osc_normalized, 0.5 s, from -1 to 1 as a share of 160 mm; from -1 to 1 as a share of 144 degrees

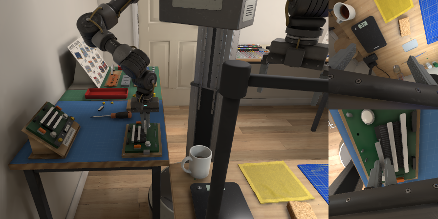R 353 -77 65, 0 0 -100, 65 -76 0, 8. L 399 413 362, 0 0 -100, 0 100 0, 110. Camera 998 479 590, -72 -51 -47, -59 81 2

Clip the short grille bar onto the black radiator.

[0.059, 0.036, -0.060, -0.001, 0.002, -0.005, 1.00, 0.001, 0.000, 0.000, 0.000, 0.000, 0.000, -1.00]
